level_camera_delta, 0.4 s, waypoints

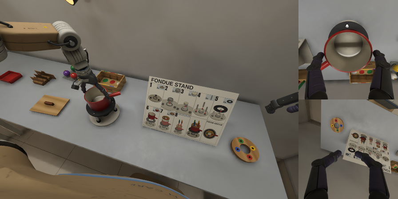R 357 276 192, 8 97 23, -100 8 0, 34, tips 0 -26 146, 0 25 147. L -283 498 444, 2 100 1, -95 1 31, 126, tips 0 74 146, 0 -74 147. Base. Camera 1463, 0 77 63, 100 0 0

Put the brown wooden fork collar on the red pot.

R553567495493480497517t500492500i500509500 L519417491506500498500t500500500i500500500 B500500500
